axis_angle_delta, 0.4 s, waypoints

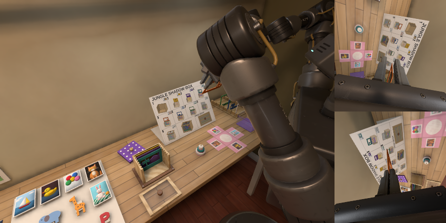R 439 -278 376, 56 9 -83, -80 33 -50, 1. L 470 -66 410, 46 -19 -87, 80 -33 50, 18. Base. Camera 202 577 721, 50 -67 -55, -82 -57 -5

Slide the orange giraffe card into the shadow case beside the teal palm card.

right position: -1.2 6.6 0.0; rotation: -0.22 -0.95 0.21 1.4; gripper: 0.0
left position: -2.0 -6.1 -1.3; rotation: -0.30 -0.93 -0.23 1.8
base: 0.0 0.0 0.0
